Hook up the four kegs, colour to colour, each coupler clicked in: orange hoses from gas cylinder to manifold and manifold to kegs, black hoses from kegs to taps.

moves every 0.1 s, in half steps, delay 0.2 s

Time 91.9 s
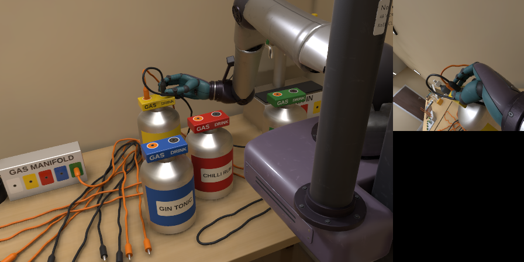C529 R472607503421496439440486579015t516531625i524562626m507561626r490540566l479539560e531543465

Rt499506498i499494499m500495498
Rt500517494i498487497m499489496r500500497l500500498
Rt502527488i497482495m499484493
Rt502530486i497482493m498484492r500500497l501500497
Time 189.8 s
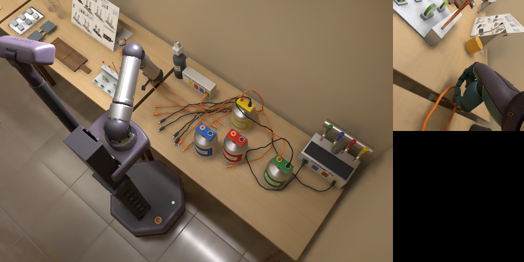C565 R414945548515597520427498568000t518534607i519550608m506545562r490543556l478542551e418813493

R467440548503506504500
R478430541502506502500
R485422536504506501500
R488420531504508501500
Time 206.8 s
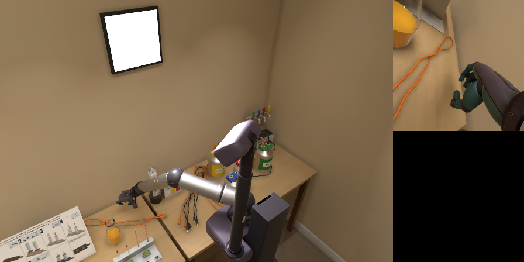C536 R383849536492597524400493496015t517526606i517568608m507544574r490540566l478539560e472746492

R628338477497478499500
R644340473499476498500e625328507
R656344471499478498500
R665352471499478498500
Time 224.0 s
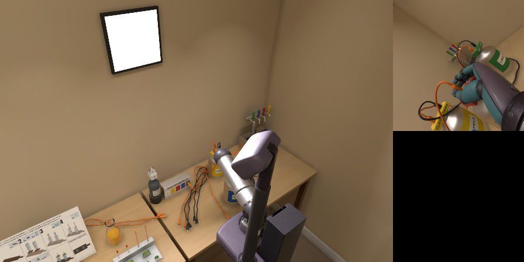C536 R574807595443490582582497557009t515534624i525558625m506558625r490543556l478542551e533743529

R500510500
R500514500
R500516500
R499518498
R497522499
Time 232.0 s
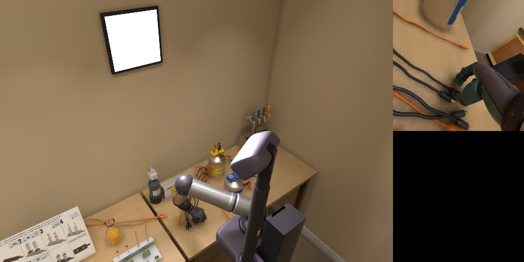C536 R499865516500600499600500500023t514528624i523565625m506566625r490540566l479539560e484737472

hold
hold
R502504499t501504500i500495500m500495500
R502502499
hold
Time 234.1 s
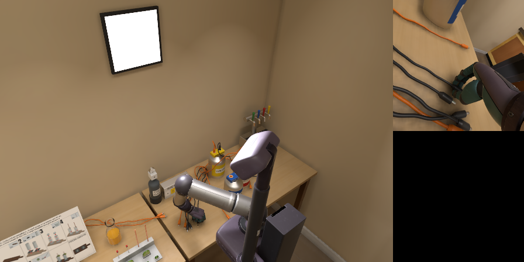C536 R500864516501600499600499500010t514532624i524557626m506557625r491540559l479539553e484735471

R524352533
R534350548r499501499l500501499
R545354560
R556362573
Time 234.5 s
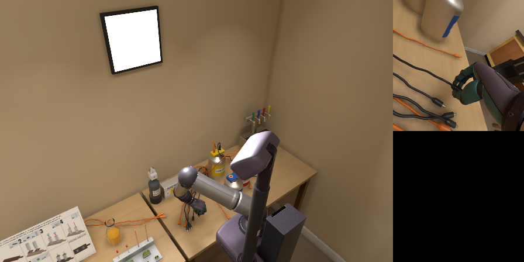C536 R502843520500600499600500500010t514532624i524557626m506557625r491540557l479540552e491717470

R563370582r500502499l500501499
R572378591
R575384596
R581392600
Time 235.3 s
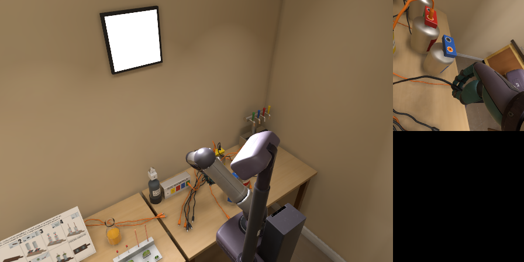C536 R521805545500600498600500500010t514532624i524557626m506557625r490543556l478542551e508698476

R600428585547474505500
R603440577556470507500e546454467
R602454571560466512500t503530488e538462469
R605468563565462516500
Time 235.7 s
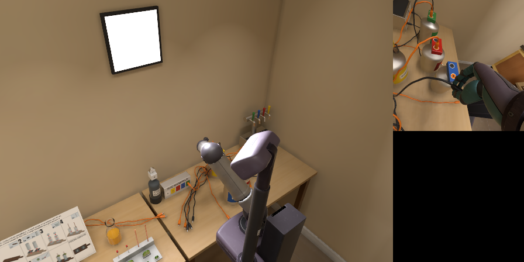C536 R536791562499599513600500509010t514532624i524557626m506557625r490543556l478542551e515692476

R603482555566460520500
R603496546565462525500
R598506537561462527500
R598514533560462530500e485558607
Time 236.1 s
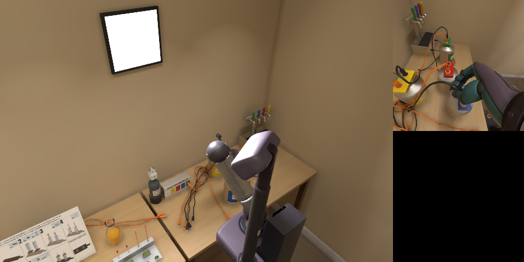C536 R553785574486589544596501529010t514532624i524557626m506557625r490543556l478542551e520687472

R600522527559462532500e516572649
R604530527559464535500e557588684
R607542528557462540500e599612708
R604554532556462543500e635634709
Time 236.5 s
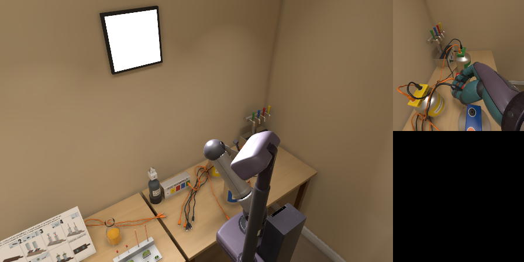C536 R569786583459563566586502551009t514532624i524557626m506557625r490543556l478542551e520698494

R597566540554460548500t504519491i498491496m500491496e662654691
R583572552547464548500m500492496
R553564558535472538500t501496503i501500502m501501503r500497510l501497509
R527542543t500497503m500500503
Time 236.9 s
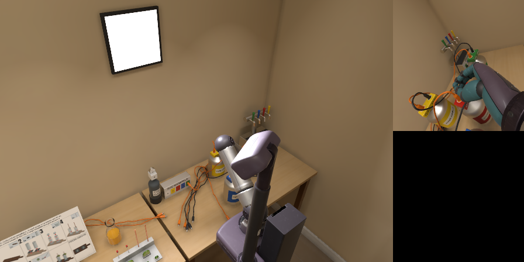C536 R582792588437535569574502567000t514545621i522550623m505550622r490543556l478542551e536714518

Rt500499503m500500502
R500506504t500501500i500498499m500499500
Rt501508497i499495498m500496498r500501498l500501498
Rt500504499i500497499m500498499r500500497l501500497
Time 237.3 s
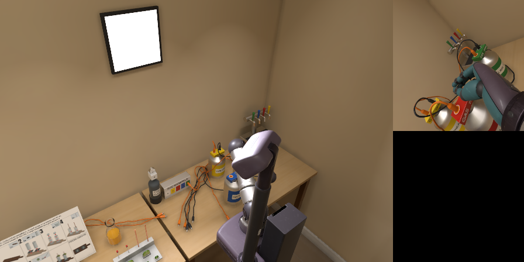C536 R589800596425514564565502576000t515541624i524551626m506551625r490540565l479539559e553729531

R501498497r500500498l501500498
Rt500498501i501505502m499496497r500500499
Rt499482503i500522504m498490486
Rt498464502i496540502m498487468r500500501l500500501
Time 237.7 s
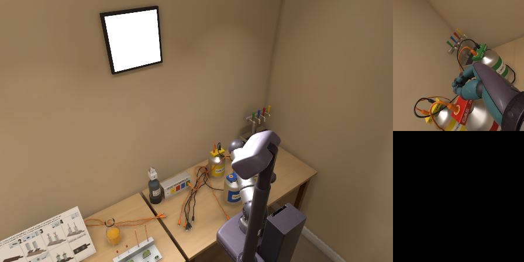C536 R589800596425513564565502576000t515542624i524550625m506550625r490540563l479539557e553730531

Rt498456499i493545497m499494458r500500502
Rt501465497i493531496m501502467l500500502
Rt502478496i497517496m502506481r500500502
Rt501488497i496512496
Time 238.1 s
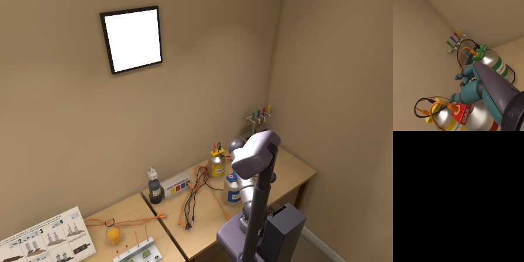C536 R589800596425513565565502576034t514511627i521583629m504537594r490540564l479539558e553730531

Rm501502497l500500501
hold
Rt500499500
hold
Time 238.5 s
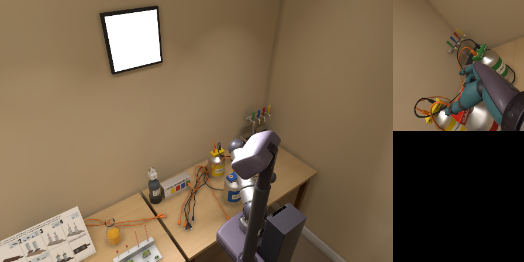C536 R589800596425513565565502576068t515489623i516600626m506543575r490540566l479539559e553730531

hold
hold
Re506496499
Re534476496
Re564454489
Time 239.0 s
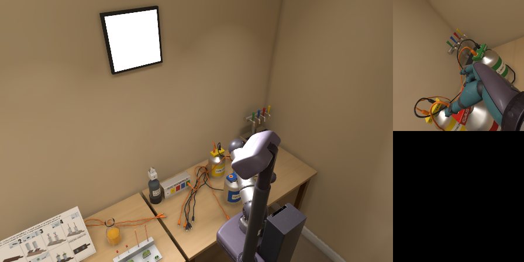C536 R589800596425513564565502576070t515488623i515601625m506544575r490540566l479539560e553730531

Re588442484
R501498497e596442477
Re601448473
Re602454470
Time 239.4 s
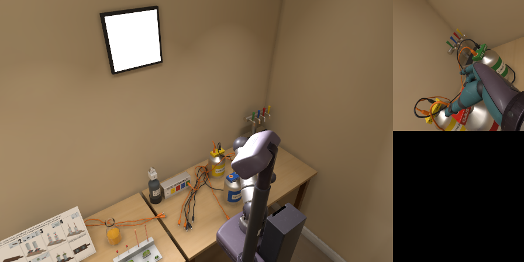C536 R589800596425513565566502575070t515488623i515601625m506544575r490540566l479539560e565722529

Re602460467
Re603468465
Re594476465
R499496498
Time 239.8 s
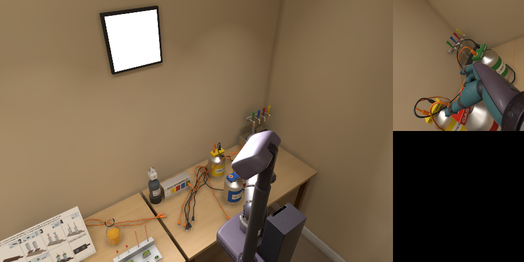C536 R589800596425513565566502575070t515488623i515601625m506544575r490540566l479539560e577716525

hold
hold
hold
hold
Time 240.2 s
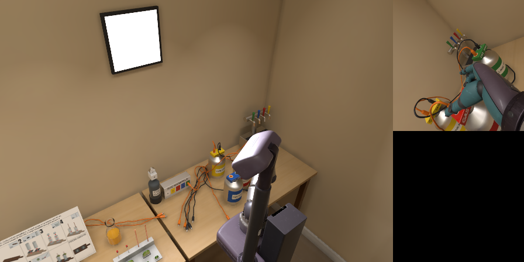C536 R589800596425513565565502576070t515488623i515601625m506544575r490540566l479539560e588713520

R508494485495494491500t500503501i500498500
R518492473491488478500t500511501i500489500
R530494453483480464500t500512501
R535504437476472449500t500513500
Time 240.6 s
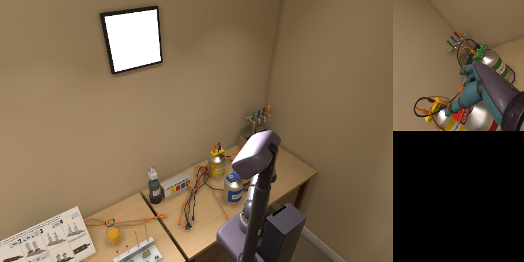C536 R589800595424516563564502577067t515489623i515598626m506544575r490540566l479539560e589713520

R536528425469464435500t500511500i500492499
R529550422462458423500t500512500i500488500
R520576426459454416500t500513500i500487500
R510592436459454416500t500511500i500488500
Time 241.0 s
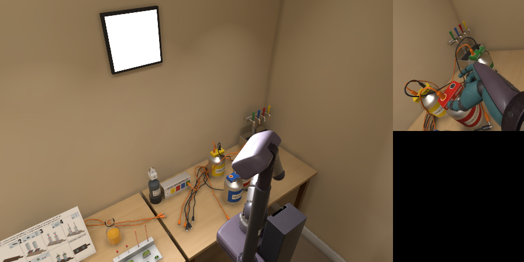C536 R594803585424545547551496586045t515505624i515586625m506544575r490540566l479539560e586706516

R501606450465460428500t500510500i500488500
R493614461472468445500t500509500i500489500
R488622472482480464500t500509500i500495500
R484626481t500499500
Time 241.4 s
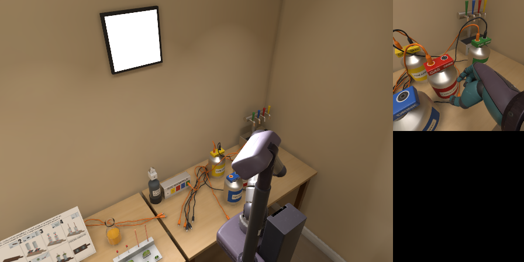C536 R596822574448584514526500597021t515520624i515569625m506544575r490540566l479539560e576707519

R481628494t501506499i501491498m500500498r500500499l500500499
R477626503t500504500i500498500m500500499r499500500l500501500
R477612512t500505500l500501500
R477596516i499500500m500500501r500500501
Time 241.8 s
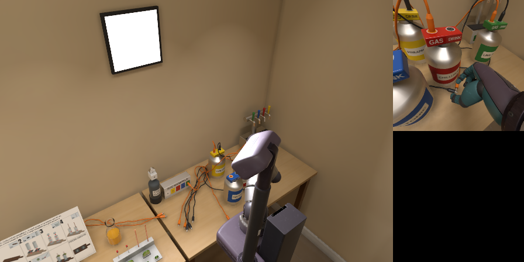C536 R594840572454588508521502598014t515524624i516563625m506544574r490540566l479539559e575716525

R481572516t501512497i502488497m500500499r500501498l500500498
R486550512t500501500i500501500m500500501r501500500l500499500
R492528506
R495512503r500500501
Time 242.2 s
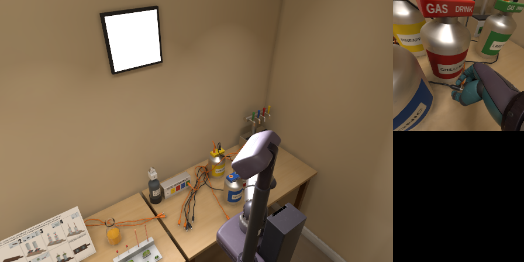C536 R591856575454588508521502598004t516532623i516558624m507544573r490540565l479540559e577730531

hold
hold
hold
hold
hold
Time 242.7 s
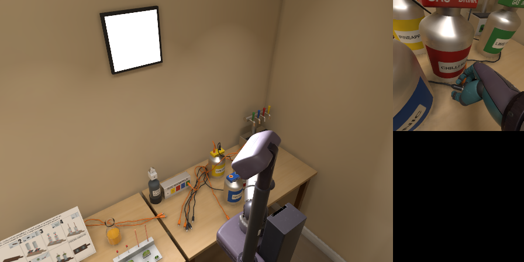C536 R590858575454588508521502598011t515529624i516565625m506544575r490540566l478539560e576734532

hold
R500498496
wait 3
R501506506500496500500
R504514512500492500500
R506522520500490500500
R507526519501490502500
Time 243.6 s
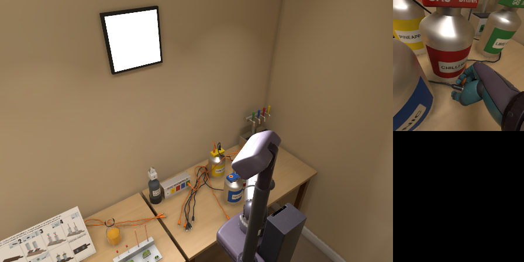C536 R590859576454588508520502598011t515529624i516565625m506544575r490540566l478539560e577734532

R506528515501492502500
R505530509
R500528504
R500524500
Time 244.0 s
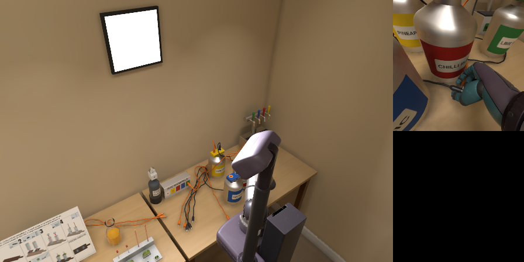C536 R591863579453588505515502599011t515529624i515565625m506544575r490540566l478539560e579739533

R499518498
R501512497
R501508497
hold
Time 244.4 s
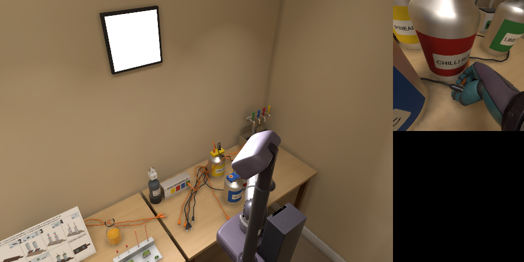C536 R591867579453588505515502599011t515529624i516565625m506544575r490540566l478539560e580743534

Rt499500500
Ri499501501
hold
Ri498502501
R498504496499500498500t499506500i500496500
R498502496i500495500
R500500496
Rt499506500i500494500
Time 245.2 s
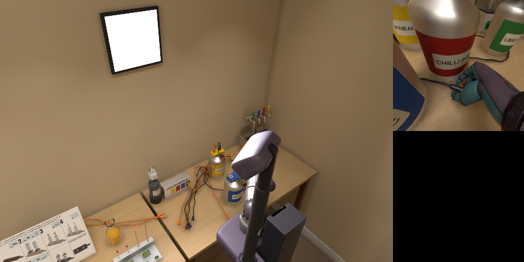C536 R591867580453588506514502599010t515528625i515563626m506544575r490540566l478539560e580744534

Rt500501499i500498499
Rt501512496i502487496m500500498r500500499l501501499
Rt502522491i504477490m500500497r500500497l501500497
Rt503530487i505471486
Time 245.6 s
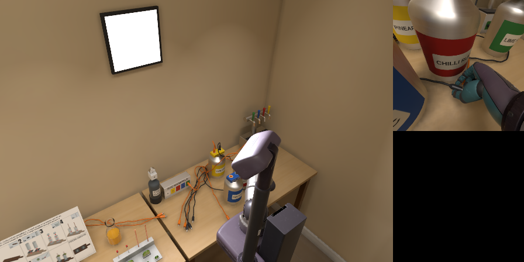C536 R591867580453588505514502599005t515533625i515561626m506544575r490540566l478539560e580743534

Rm500500497r500500497l501500497
Rm500500497r500500497l501500497
Rt503525490i504475488m500500497
Rt502517494i502482493m500500497r500500497l500500498
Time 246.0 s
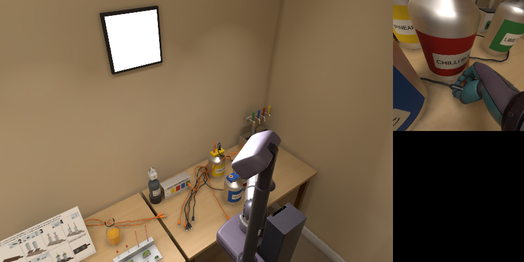C536 R591867579453588505514502599002t515535624i517559625m507544572r490540563l479539557e580743534

Rt502514496i502485495m500500497r500501497l500500498
Rt502517494i502482493m500500497l500500498
Rt502514495i501485494m500500497r500501497l500501498
R503498489501502497500t502516495i502483494m500500497
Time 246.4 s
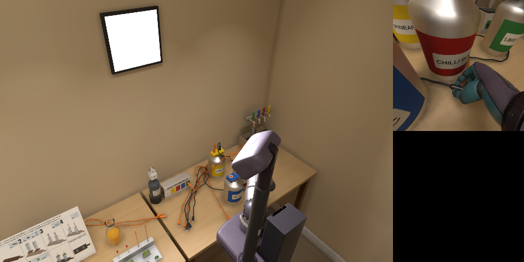C536 R591867579453588505514502599002t515534624i517559626m507544568r490540559l479539554e580743534

R510498479499506494500t503519493i504481492m500500497r500501498
R525494469498508492500t503522492i504478491m500501498l500501499
R541492465498510492500t503520493i503480492m500501498r499501499e499490498
R561490466500510491500t502513496i500487495r499501499l500501499
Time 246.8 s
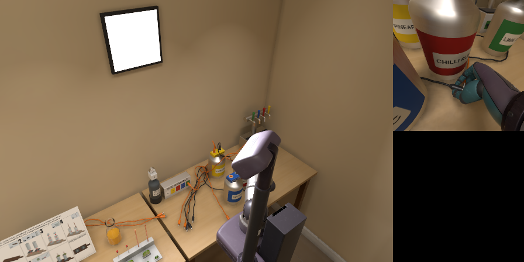C536 R592867578455589505516502599002t516534624i517559626m507544564r490541557l479540552e579742534

R577492469499510489500r499502499l500501500
R587496473499510489500
R590498478499510489500r500501500
R578502482499508489500
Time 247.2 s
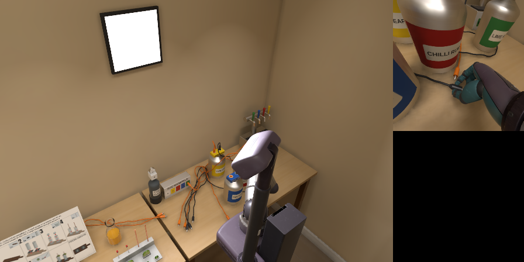C536 R600866573459591507521502598003t516534624i517559626m507545562r490543556l478541551e581741534

R564504485499508489500
R539502489499506494500
hold
R509498495
